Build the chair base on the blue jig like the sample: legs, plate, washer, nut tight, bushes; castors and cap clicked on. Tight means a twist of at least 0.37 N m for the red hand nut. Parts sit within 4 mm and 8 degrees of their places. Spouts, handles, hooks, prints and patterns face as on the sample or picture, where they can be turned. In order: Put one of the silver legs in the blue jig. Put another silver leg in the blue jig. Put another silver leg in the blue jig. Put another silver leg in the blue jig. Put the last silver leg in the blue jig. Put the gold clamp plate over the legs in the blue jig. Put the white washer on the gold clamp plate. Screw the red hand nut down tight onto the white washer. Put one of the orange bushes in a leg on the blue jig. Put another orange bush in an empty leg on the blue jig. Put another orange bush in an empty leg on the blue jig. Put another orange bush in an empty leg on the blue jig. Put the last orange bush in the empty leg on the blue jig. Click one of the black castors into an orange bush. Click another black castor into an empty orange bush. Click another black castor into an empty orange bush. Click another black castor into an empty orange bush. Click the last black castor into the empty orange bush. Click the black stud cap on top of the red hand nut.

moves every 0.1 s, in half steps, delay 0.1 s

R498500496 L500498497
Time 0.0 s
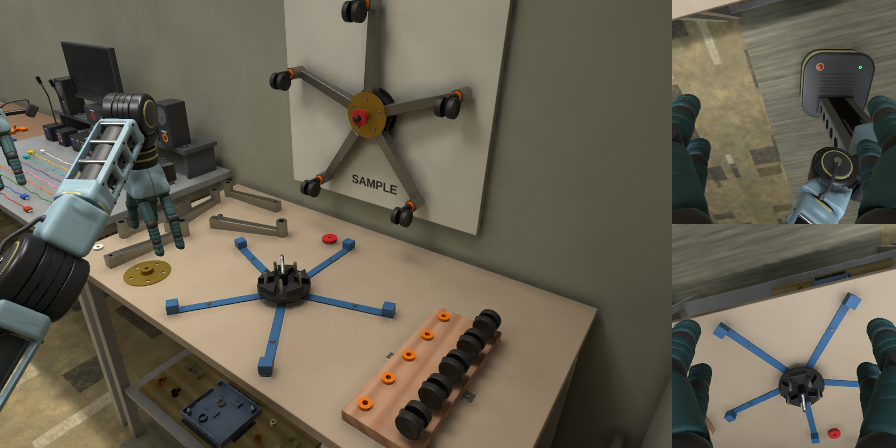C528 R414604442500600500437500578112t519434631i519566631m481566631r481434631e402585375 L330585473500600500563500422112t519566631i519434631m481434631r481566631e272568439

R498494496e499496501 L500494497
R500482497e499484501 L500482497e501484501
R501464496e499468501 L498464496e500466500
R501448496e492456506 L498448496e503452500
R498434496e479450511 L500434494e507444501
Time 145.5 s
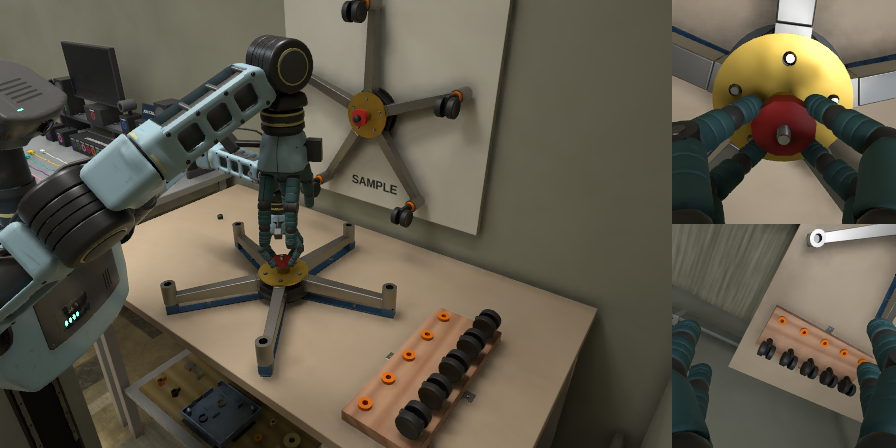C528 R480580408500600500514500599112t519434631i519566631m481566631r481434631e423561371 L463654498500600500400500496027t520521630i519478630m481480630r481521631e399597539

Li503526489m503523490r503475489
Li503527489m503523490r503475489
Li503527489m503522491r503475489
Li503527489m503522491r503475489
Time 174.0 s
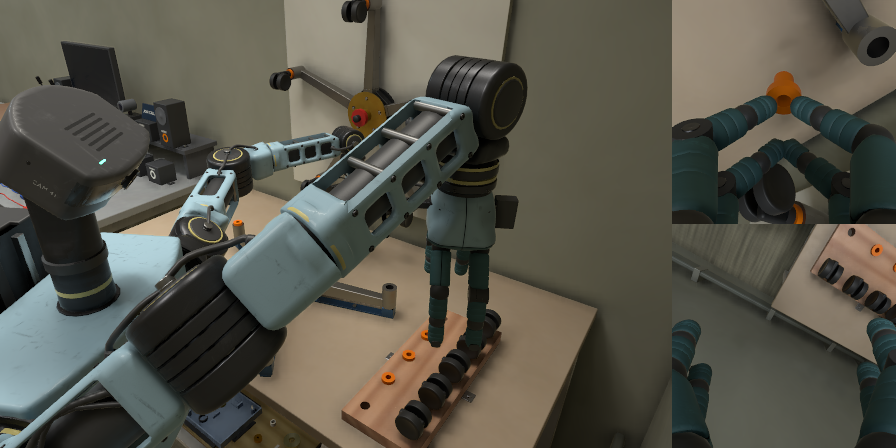C528 R530580358500600500513500599112t519434631i519566631m481566631r481434631e473561321 L515643538524597505481499598008t518512630i519487630m481495630r481505630e439594490

L459512595501464496500t500483491i500527485m500528481r500472481
L471516571503472497500t500481490i500530482m500531478r500469478
L482514543503482497500
L490508520
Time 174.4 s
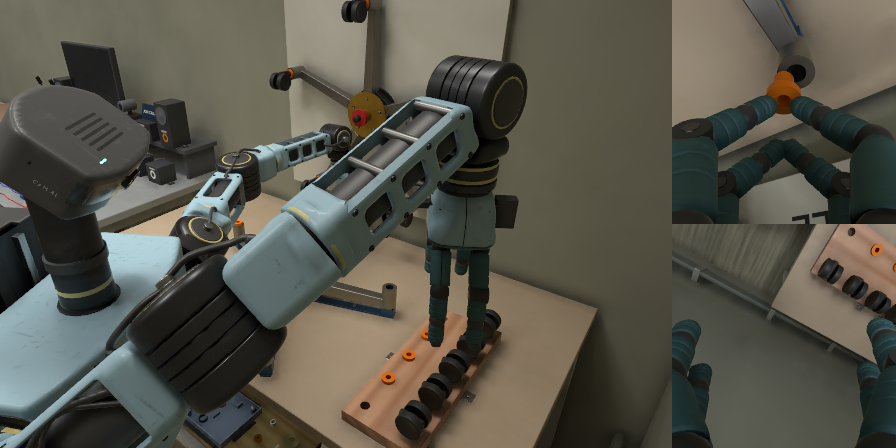C528 R530580358500600500513500599112t519434631i519566631m481566631r481434631e473561321 L509646552525596510464500593008t518512629i519487630m481495630r481505630e444596489

Lt500483491i500527484m500528481r500472481
Lt500489495i500519491m500520488r500480488
Lt500493498i500512495m500514493r500486493
hold
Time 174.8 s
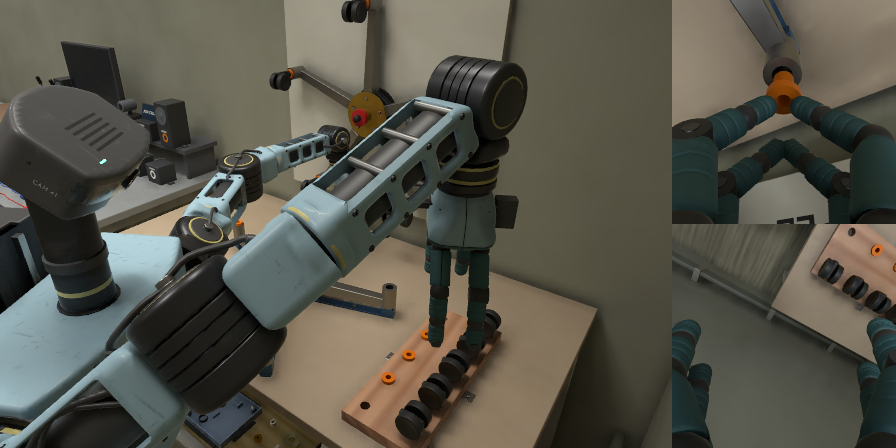C528 R530580358500600500513500599112t519434631i519566631m481566631r481434631e473561321 L509646553525596511462500593008t518512630i519487630m481495630r481505630e444597489

Lt500493497
hold
hold
L498496496
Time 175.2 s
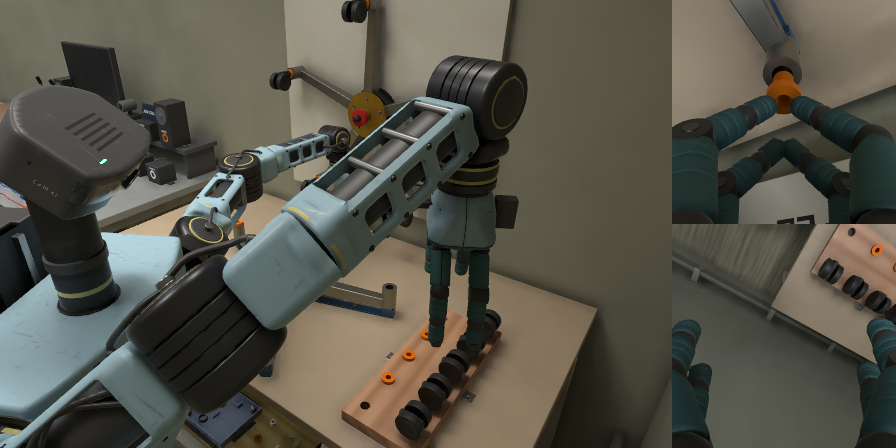C528 R530580358500600500513500599112t519434631i519566631m481566631r481434631e473561321 L509646553525596511462499593008t518512630i519487630m481495630r481505630e444597489

hold
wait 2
L497504497499500501500
L496508496
L496508496
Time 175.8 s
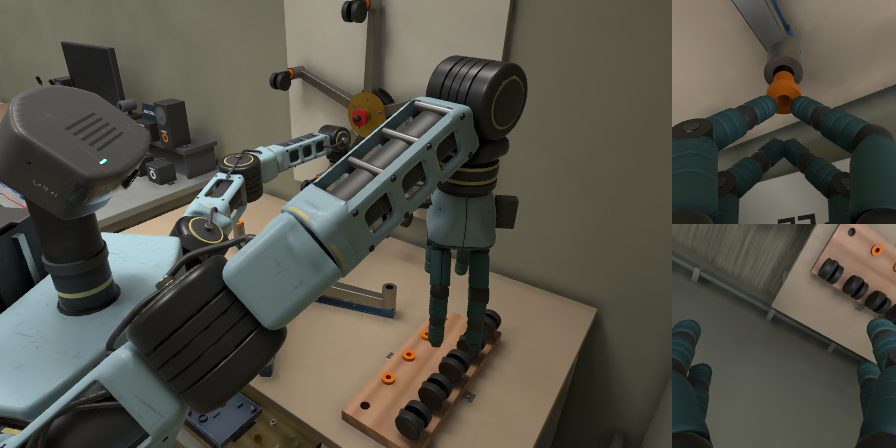C528 R530580358500600500513500599112t519434631i519566631m481566631r481434631e473561321 L509646553525596510462500593008t518512630i519487630m481495630r481505630e445597489

L498504496500500503500
hold
L498498496
L497498497500500500500
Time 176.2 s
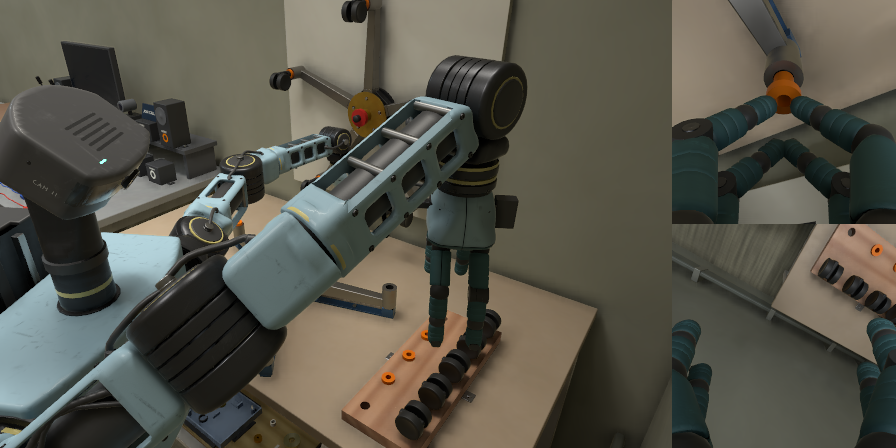C528 R530580358500600500513500599112t519434631i519566631m481566631r481434631e473561321 L509647553523597510463499593008t518512630i519487630m481495630r481505630e446597489

hold
hold
hold
hold
L496500496
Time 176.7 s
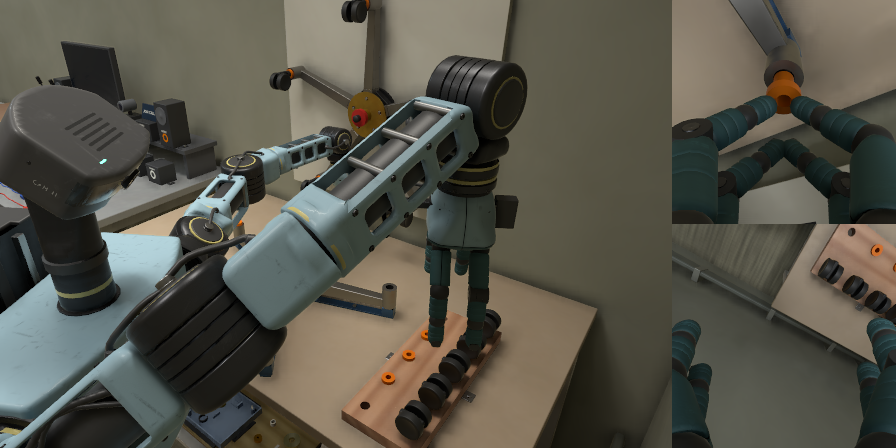C528 R530580358500600500513500599112t519434631i519566631m481566631r481434631e473561321 L509647553523597510463500593008t518512630i519487630m481495630r481505630e446597489

L496504496
L496506499
L497506497500500497500
hold
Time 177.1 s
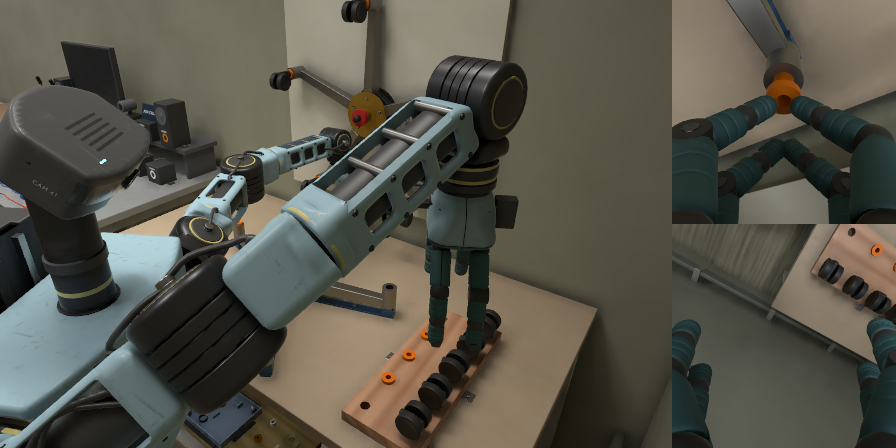C528 R530580358500600500513500599112t519434631i519566631m481566631r481434631e473561321 L509648553524597510462500593008t518512630i519487630m481495630r481505630e445597489

hold
Lt500491496i500516493m500518490r500482490
Lt500488494i500519490m500521487r500479487
Lt500486493i500522488m500524484r500476484
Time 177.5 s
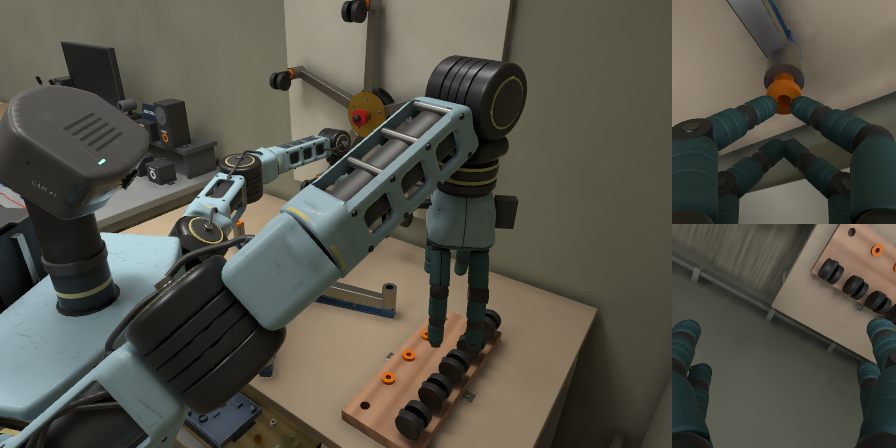C528 R530580358500600500513500599112t519434631i519566631m481566631r481434631e473561321 L509648553524597510462500593008t518512629i519487630m481495630r481505630e445597489

L499504499t500483491i500527484m500528480r500472480
L499512499t500481490i500530482m500531478r500469478
L497520497
L497528497
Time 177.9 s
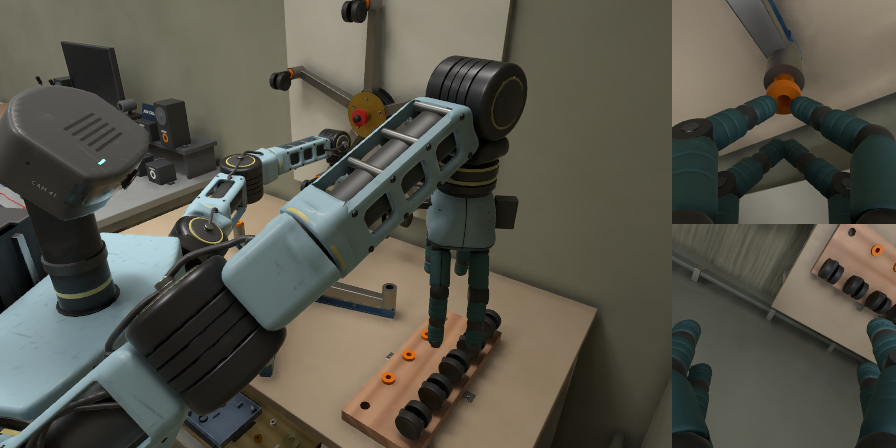C528 R530580358500600500513500599112t519434631i519566631m481566631r481434631e473561321 L509649553524596510462500593008t518512629i519487630m481495630r481505630e445597489

L499532499
L500532500
L503530500
L501524499
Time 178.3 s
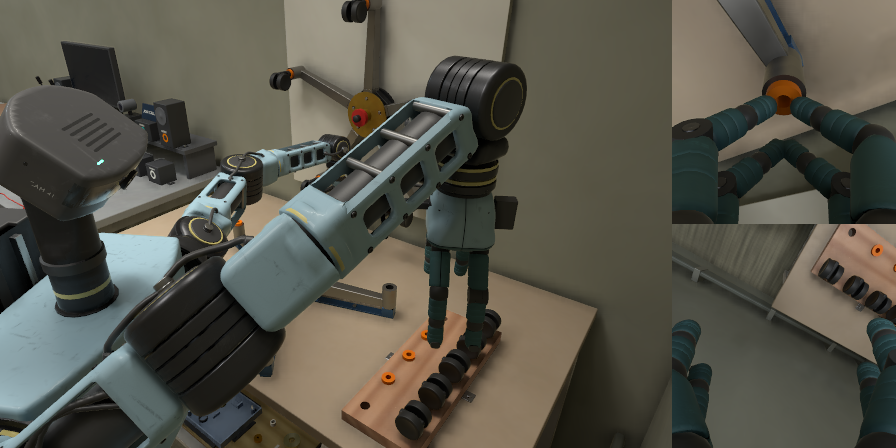C528 R530580358500600500513500599112t519434631i519566631m481566631r481434631e473561321 L509653553524596510462500593008t518512629i519487630m481495630r481505630e445598489

L501522499
hold
hold
L500514500t501477488i500533478m500534473r500466473
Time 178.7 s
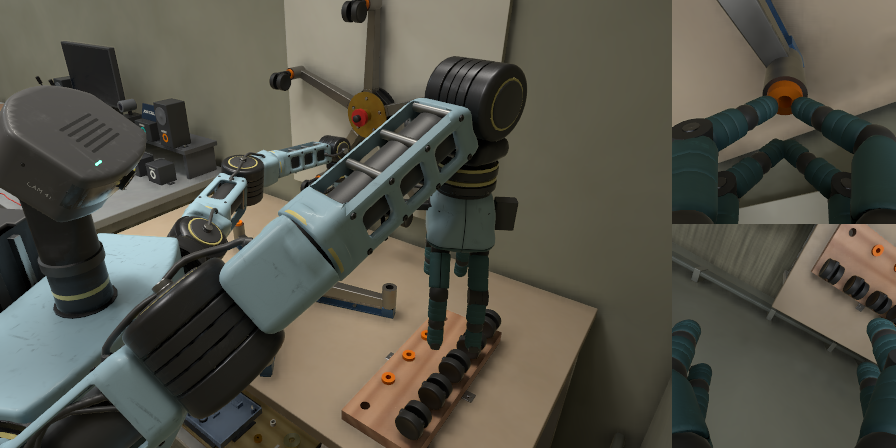C528 R529580357500600500513500599112t519434631i519566631m481566631r481434631e473561321 L509653552524596510462500593008t518513629i519488629m481495630r481505630e446598489

L497506500t501474485i500536474m500537468r500463468
L497504500i500537472m500538467r500462467
L497500500i500537473m500537468
L499498499t500480490i500529482m500528479r500472479
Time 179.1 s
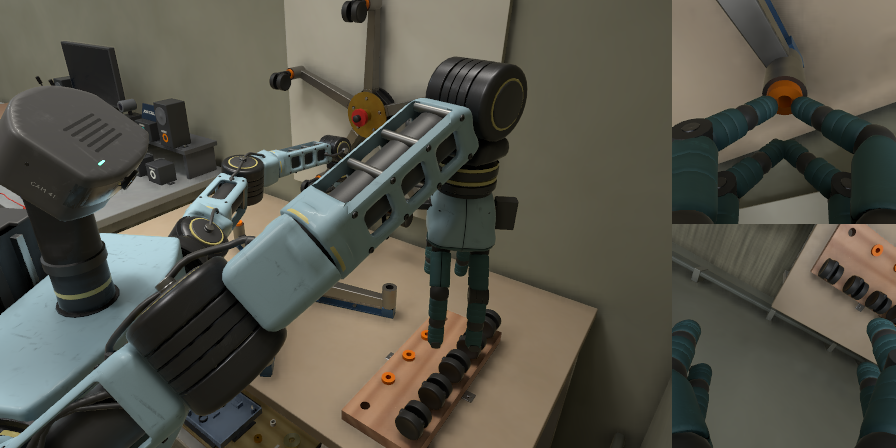C528 R530580358500600500513500599112t519434631i519566631m481566631r481434631e473561321 L509653553524597510463500593008t518512629i519488629m481495630r481505630e445598489

Lt500494498i500511496m500507495r500493495
L499494499t500504502i500496502m500489501r500511501
L497490497t500506502i500494502m500487501r500513501
L498482496t500507502i500493502
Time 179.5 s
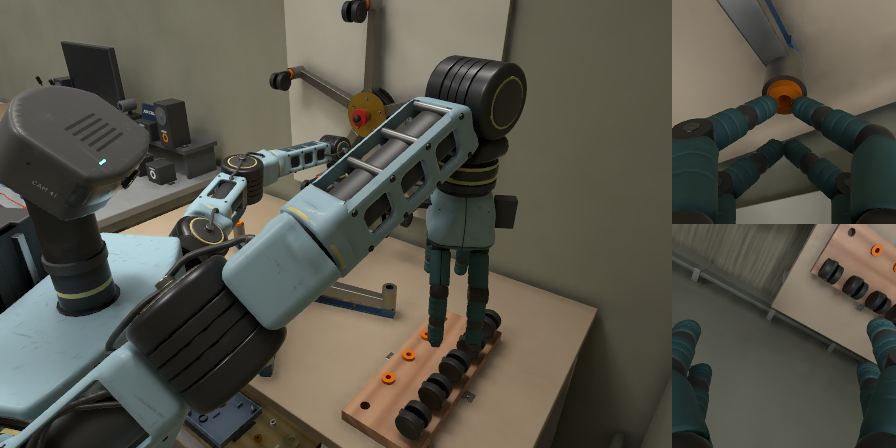C528 R530580358500600500513500599112t519434631i519566631m481566631r481434631e473561321 L509652553524597510462500593013t518515630i519486630m481488630r481512630e445597489

L501474487500502500500t500503501i500495501m500494501r500506501
L512472463500506500500i500498500
L522476434500510500500
L535484405501516501500i500501500
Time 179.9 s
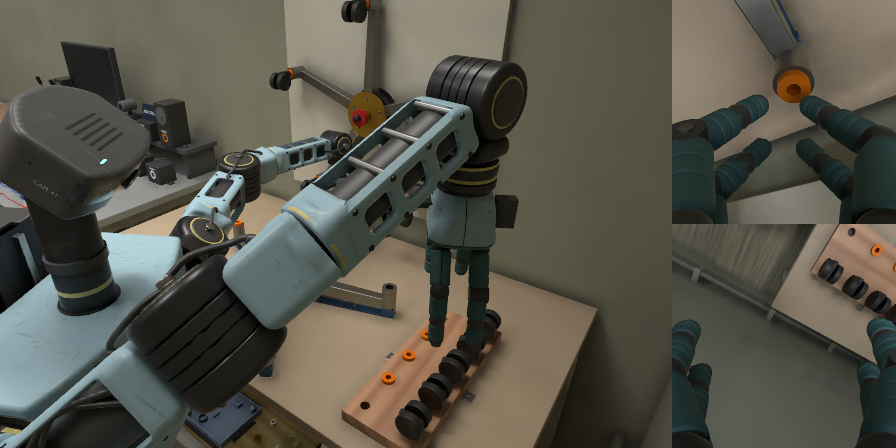C528 R530580358500600500513500599112t519434631i519566631m481566631r481434631e473561321 L510649550524597509464500593020t518518631i519482631m481483631r481517631e444596489

L543490388499520501500
L549494377499522501500e482494499
L552498374499524501500
L552498374497526500500
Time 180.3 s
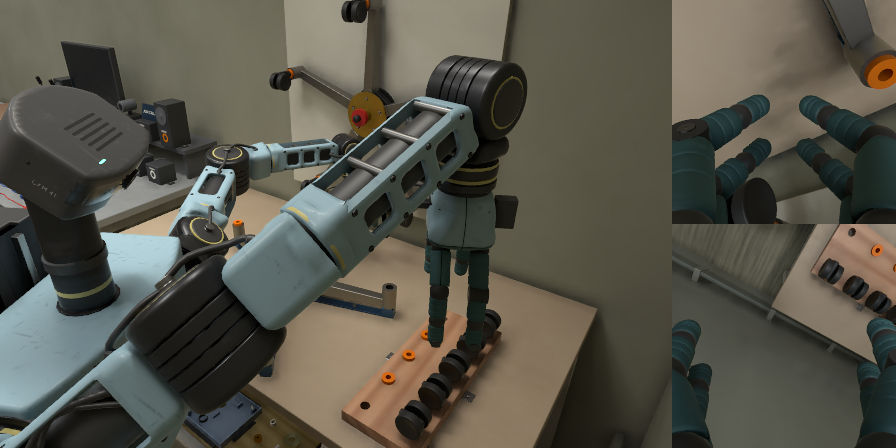C528 R530580358500600500513500599112t519434631i519566631m481566631r481434631e473561321 L519647528524597507476499597020t518518631i519482631m481483631r481518631e437592489

L552500374497526500500
L552500374497528500500
L555502374499528501500
L555504374497530500500
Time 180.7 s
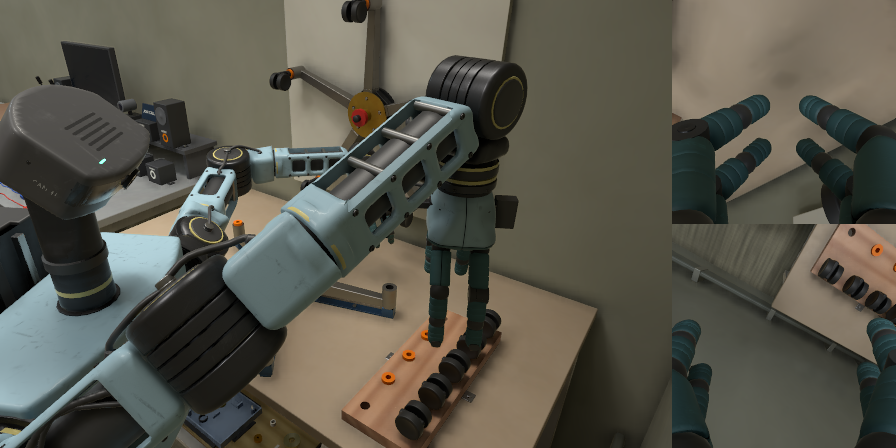C528 R530580358500600500513500599112t519434631i519566631m481566631r481434631e473561321 L528648507524597503492499600019t518518631i519482631m481483631r481518631e440593489

L553506376497530500500
L551508376499530499500
L548510376499530499500
L546514375499530499500
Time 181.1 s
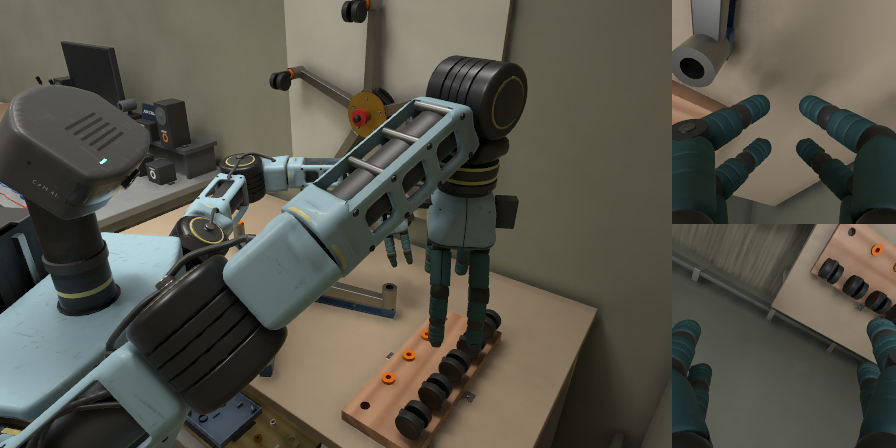C528 R530580358500600500513500599112t519434631i519566631m481566631r481434631e473561321 L538649486524597498510500600019t518518631i519482631m481483631r481518631e448598489

L545518376499530499500
L542524376500528497500
L538528375498526496500
L532534378498522496500
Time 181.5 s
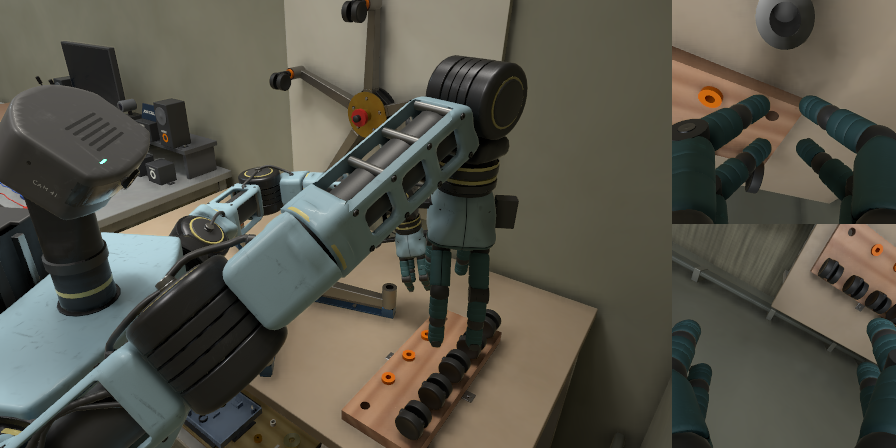C528 R530580358500600500513500599112t519434631i519566631m481566631r481434631e473561321 L545653465524597494526500597019t518518631i519482631m481483631r481518631e458605487

L526536385499520499500
L517534407499514499500
L511528432499510499500
L504516460
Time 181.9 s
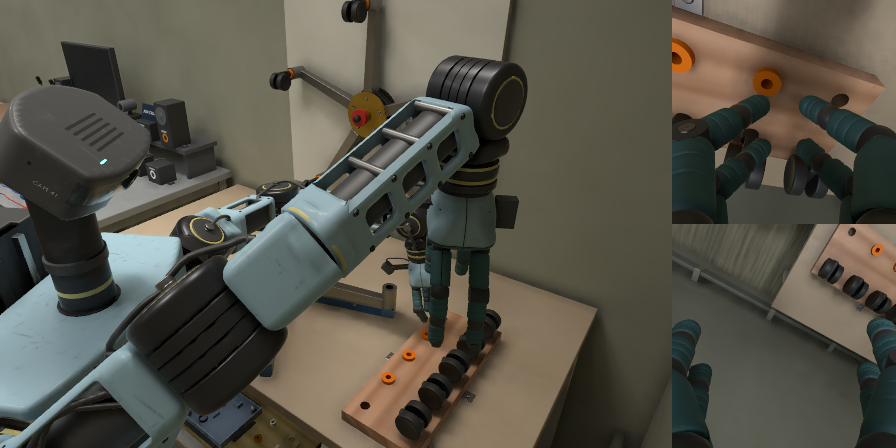C528 R530580358500600500513500599112t519434631i519566631m481566631r481434631e473560321 L549659448524597491535500594019t518518631i519482631m481483631r481518631e465611483

hold
hold
hold
hold
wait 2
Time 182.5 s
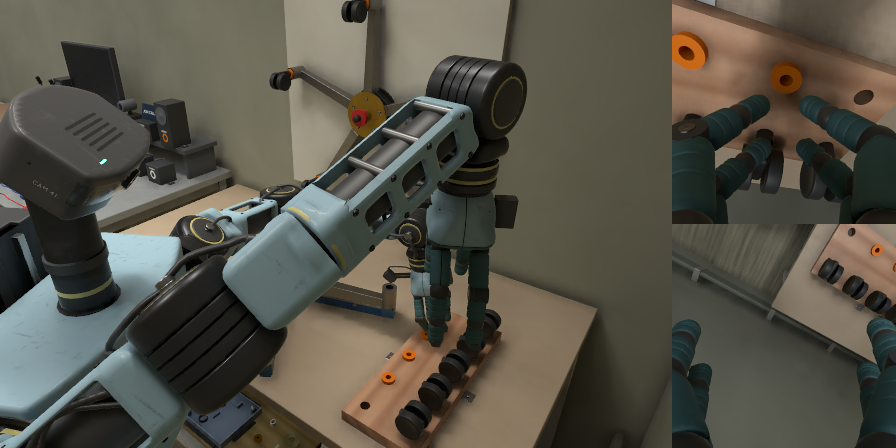C528 R530580358500600500513500599112t519434631i519566631m481566631r481434631e473561321 L549660446524597490536500593019t518518631i519482631m481483631r481518631e466612482

L497498500
L499500501
hold
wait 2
L497512497
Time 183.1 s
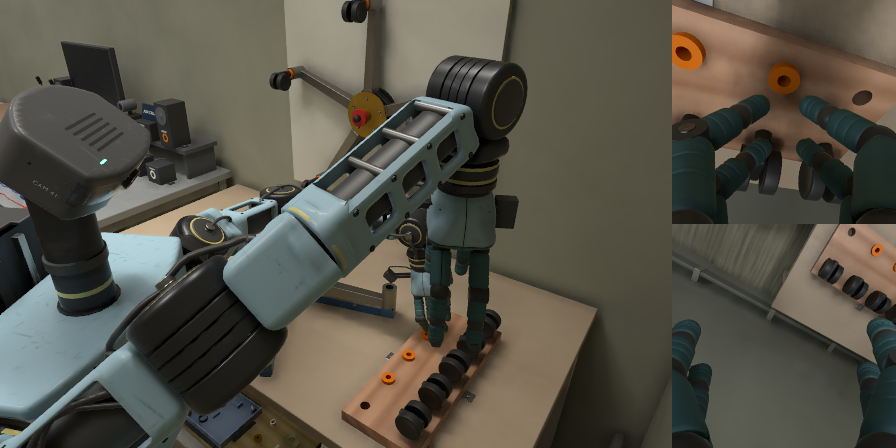C528 R530580358500600500513500599112t519434631i519566631m481566631r481434631e473561321 L550661446524597490536500593019t518518631i519482631m481483631r481518631e466612482

L497526497501500499500
L497534497
L499534499e500500500
L497522500
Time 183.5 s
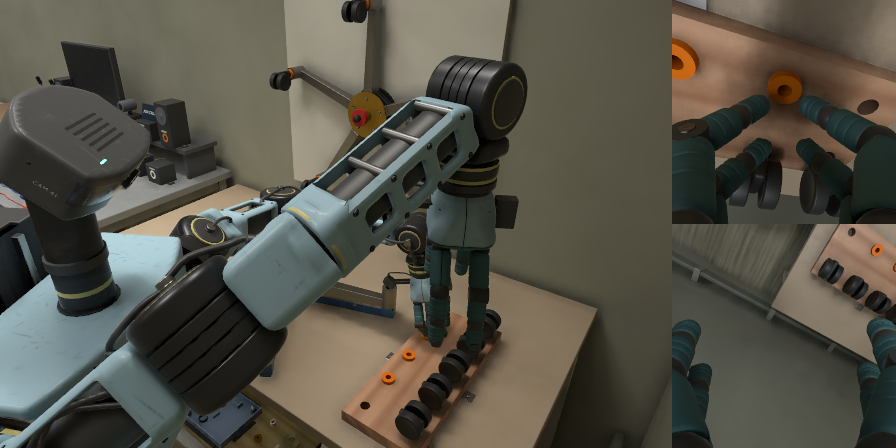C528 R530580358500600500513500599112t519434631i519566631m481566631r481434631e473561321 L549666446524597491536500593019t518518631i519482631m481483631r481518631e466613482

L497510500
hold
Lt500494500m500505500r500495500
Lt500499500
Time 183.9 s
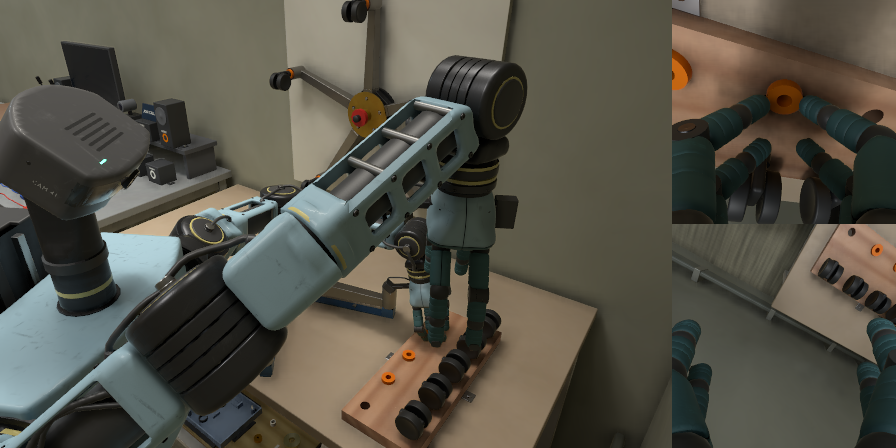C528 R530580358500600500513500599112t519434631i519566631m481566631r481434631e473560321 L549667446525596491536500593018t518517632i519482631m481483631r481517631e466612483

Lm500505500r500495500
Lm500505500r500495500
Lm500505500r500495500
Lm500505500r500495500
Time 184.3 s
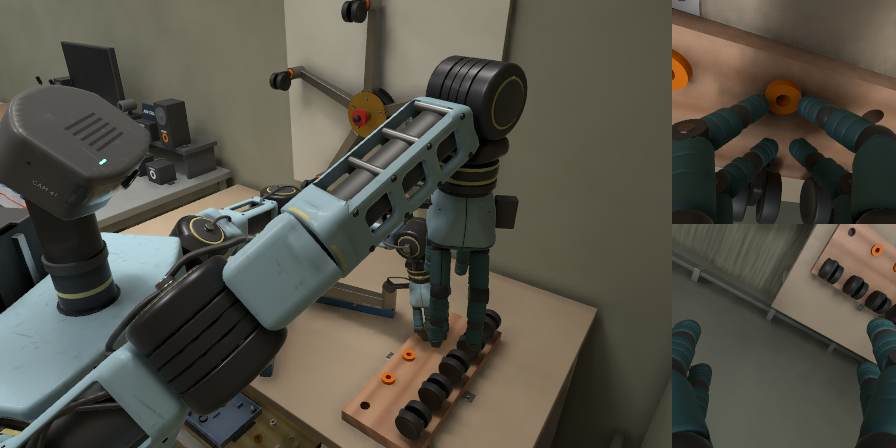C528 R530580358500600500513500599112t519434631i519566631m481566631r481434631e473561321 L549667446525596491536500593019t518517631i519482631m481490631r481510631e466612483

Lm500505500r500495500
Lt500499500i500501500m500503500r500497500
Lt500493498i500510497m500507497r500493497
Lm500507496r500493496
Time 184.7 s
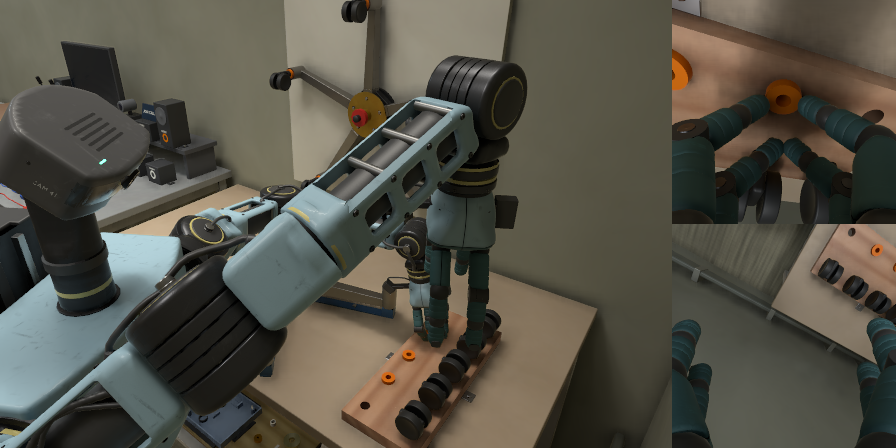C528 R530580358500600500513500599112t519434631i519566631m481566631r481434631e473561321 L549667446525596491536500593017t518516631i519483631m481493631r481507631e466612483

Lt500493498i500510497m500508496r500492496
Lt500495498i500508497m500508496r500492496
Lt500495499i500508498m500509496r500491496
Lt500495498i500509497m500511495r500489495
Lt500494497i500510496m500512494r500488494
Lt500493497i500512495m500513494r500487494
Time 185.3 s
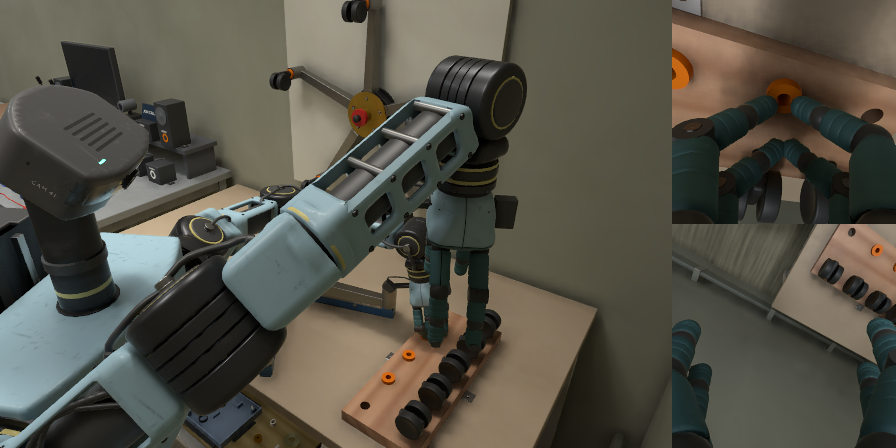C528 R530580358500600500513500599112t519434631i519566631m481566631r481434631e473561321 L549667446525596491536500593008t518512630i519488630m481494630r481506630e466612483

Lt500492497i500513495m500514493r500486493
L499500499t500491497i500514494m500515492r500485492
L499496499t500490496i500515493m500516491r500484491
L499492499i500516492m500517490r500483490
L499488499t500489495i500518492m500518490r500481490
L499478499i500517492r500482490
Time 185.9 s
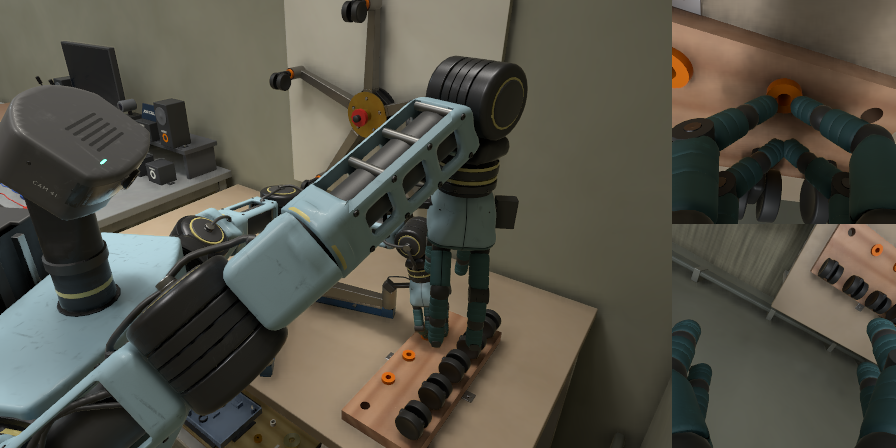C528 R530580358500600500513500599112t519434631i519566631m481566631r481434631e473561321 L550666446525596491536500593008t518512630i519488630m481495630r481505630e466612483

L497468497t500491497i500514494m500515493r500485493
L496452502
L489440509
L477430525t500491496m500515492r500485492
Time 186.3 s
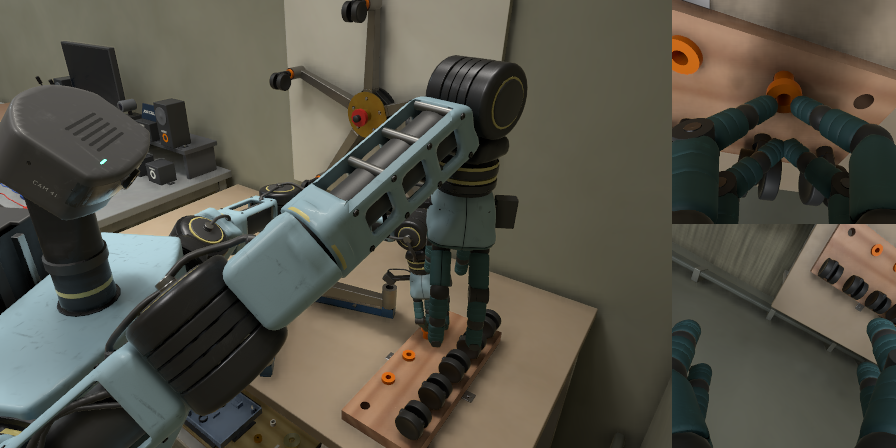C528 R530580358500600500513500599112t519434631i519566631m481566631r481434631e473560321 L549660447525596491536500593008t518512630i519488630m481495631r481505631e465610483

L464426546500498500500
L449430565t500490496i500516493m500517491r500483491
L440438578t500488494i500519490m500520488r500480488
L436454585t500486493i500523488m500523486r500477486
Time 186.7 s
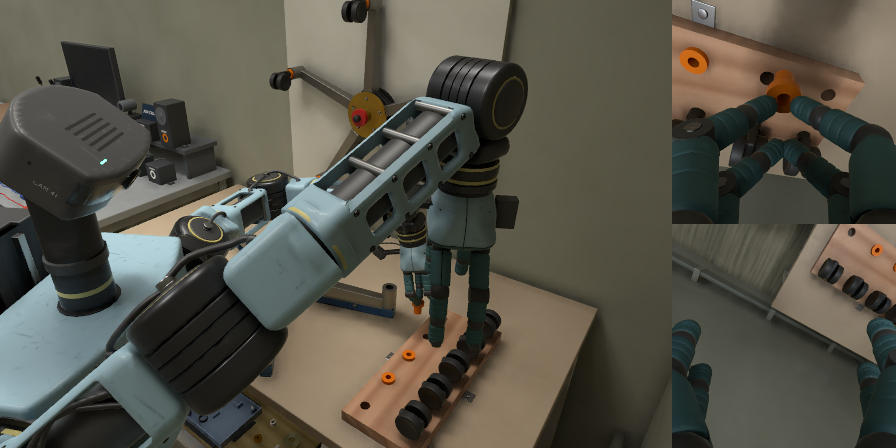C528 R530580358500600500513500599112t519434631i519566631m481566631r481434631e473560321 L542648456525596491535500594008t518512630i519488630m481495630r481505630e456604487

L438472587501498501500t500484492i500526486m500526483r500474483
L446490575t500481490i500529483m500529480r500471480
L458502559t500483491i500527484m500527482r500473482
L472506537t500489495i500519491m500519489r500481489
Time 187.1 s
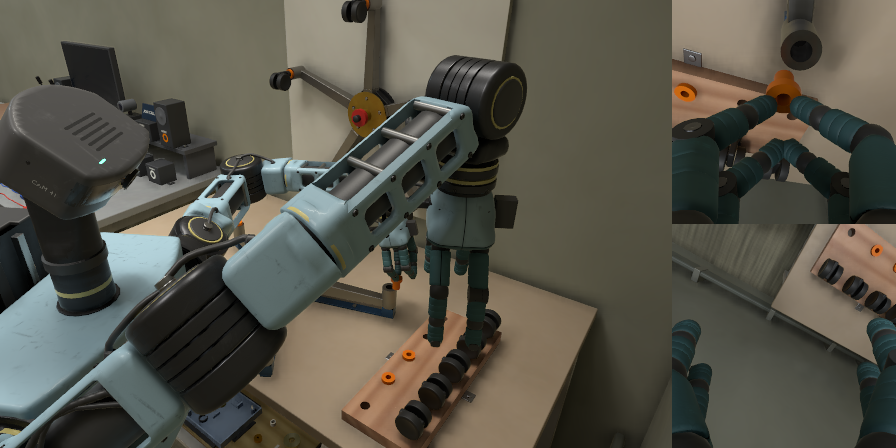C528 R530580358500600500513500599112t519434631i519566631m481566631r481434631e473561321 L533645470525596491534500594008t518512630i519487630m481495630r481505630e444596489

Lt500492496i500514493m500514492r500486492
hold
L497500500i500514494
Lr500485492
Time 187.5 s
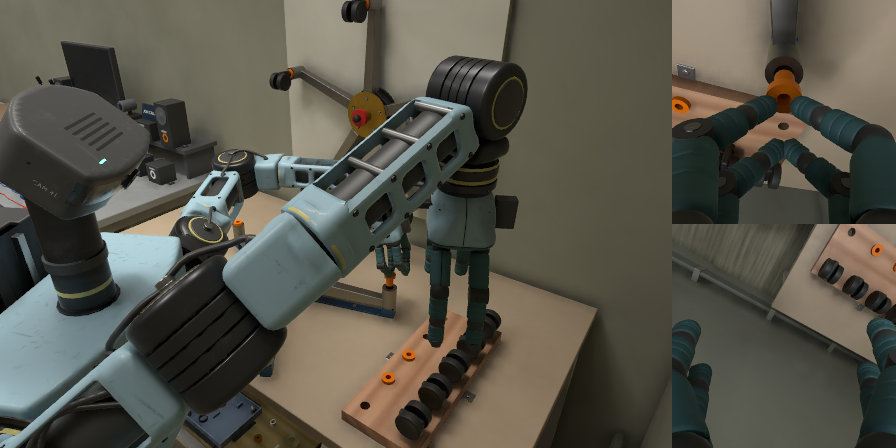C528 R530580358500600500513500599112t519434631i519566631m481566631r481434631e473561321 L531646472525597492534499594008t518512630i519488630m481495630r481505630e442594489

hold
hold
L499504499497500500500
L500510497496500499500
L499510499496500499500
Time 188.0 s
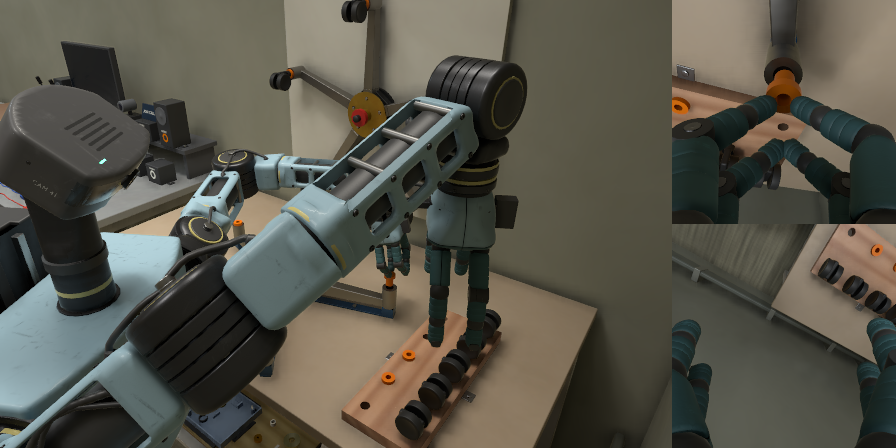C528 R530580358500600500513500599112t519434631i519566631m481566631r481434631e473561321 L531646473524597491534500594008t518512630i519487630m481495630r481505630e442595489

L499504499
hold
hold
hold
hold
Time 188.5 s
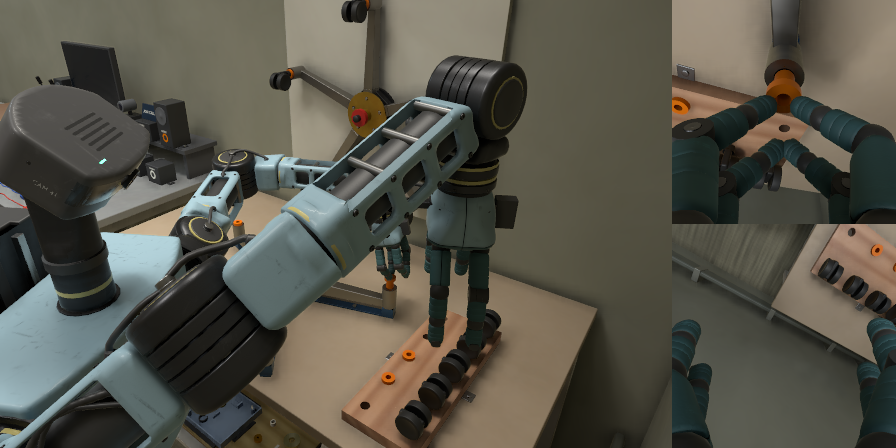C528 R530580358500600500513500599112t519434631i519566631m481566631r481434631e473561321 L531647472525596489534501594008t518512630i519487630m481495630r481505630e442594489

L499500499499500501500
L499504499
L499506499
L497506497
hold
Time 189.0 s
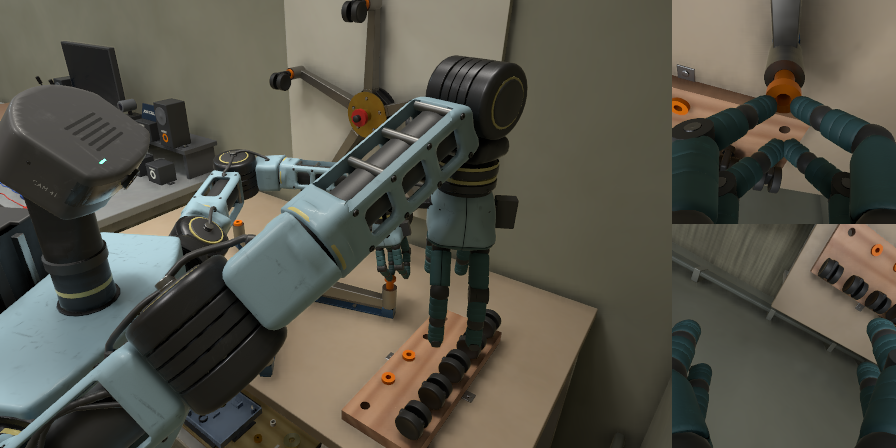C528 R530580358500600500513500599112t519434631i519566631m481566631r481434631e473561321 L532648473524596489534502594008t518512629i519487630m481495630r481505630e442595489

Lt500489496i500518492m500518490r500482490
Lt500487494i500521489m500521487r500479487
Lt500485493i500524487m500524485r500476485
Lt500482491i500527484m500527482r500473482
L499504499t500479489i500532480m500531477r500469477
L499512499
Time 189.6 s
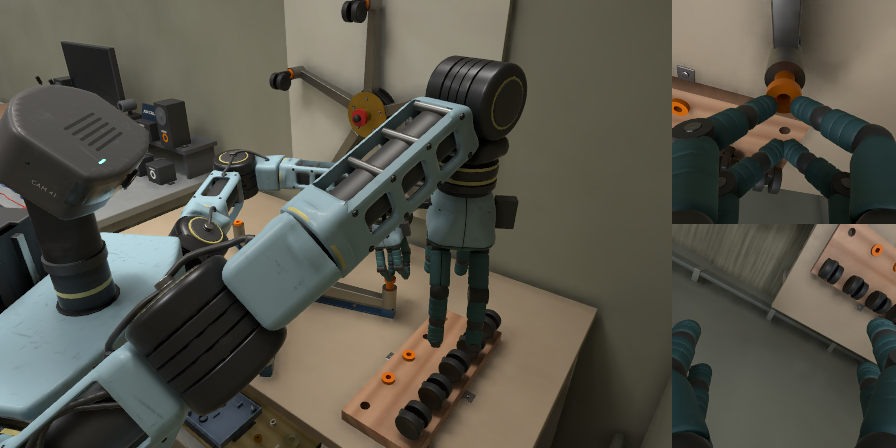C528 R530580358500600500513500599112t519434631i519566631m481566631r481434631e473561321 L531648472524596489534502594008t518512630i519488630m481495630r481505630e442595489

L499522499m500531478r500469478
L499528499
L499532499
L500534497
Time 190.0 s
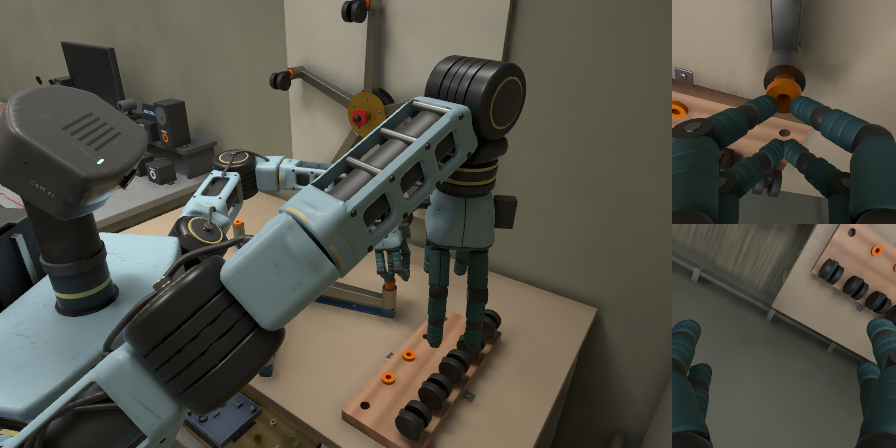C528 R529579358500600500513500599112t519434631i519566631m481566631r481434631e473561321 L531650472524596489534502594008t518512629i519488630m481495630r481505630e443595489

L500532497
L500526497
L500522497
hold
